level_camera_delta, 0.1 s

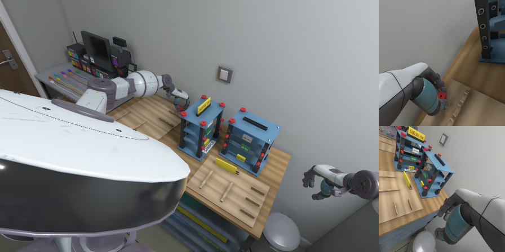R 523 694 415, 0 100 1, -3 -1 100, 31, tips 22 32 153, 33 84 154, 9 83 154. L -13 854 1114, 0 100 0, -93 0 -37, 19, tips 22 -39 153, 33 -77 154, 8 -79 154. Base. Camera 890, 3 67 74, 100 -5 0

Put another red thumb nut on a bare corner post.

R500500500500500500499t500500500i500500500m500500500 L499482500500500500485t501487496i499505499m500508497 B500500500
